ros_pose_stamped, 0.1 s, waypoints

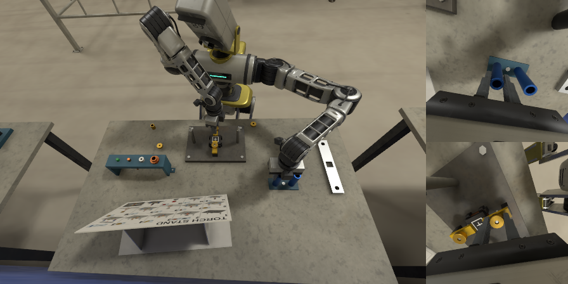R 258 14 69, 0 0 -100, -100 5 0, 29. L 447 316 81, 0 0 -100, -20 98 0, 25. Base. Camera 781 183 800, -51 -19 -84, -24 97 -7
right_pose: {position: {x: 0.2584, y: 0.0135, z: 0.0693}, orientation: {x: 0.689, y: -0.725, z: 0.001, w: 0.000}}
right_gripper: {position: 0.0287}
left_pose: {position: {x: 0.4470, y: 0.3156, z: 0.0809}, orientation: {x: -0.101, y: 0.995, z: -0.001, w: 0.001}}
left_gripper: {position: 0.0255}
base: {forward: 0.0000, left: 0.0000, turn_left: 0.000}

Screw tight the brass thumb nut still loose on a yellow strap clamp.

right_pose: {position: {x: 0.2582, y: 0.0132, z: 0.0700}, orientation: {x: 0.696, y: -0.718, z: 0.001, w: 0.000}}
right_gripper: {position: 0.0001}
left_pose: {position: {x: 0.4467, y: 0.3157, z: 0.0812}, orientation: {x: -0.101, y: 0.995, z: 0.000, w: -0.001}}
left_gripper: {position: 0.0000}
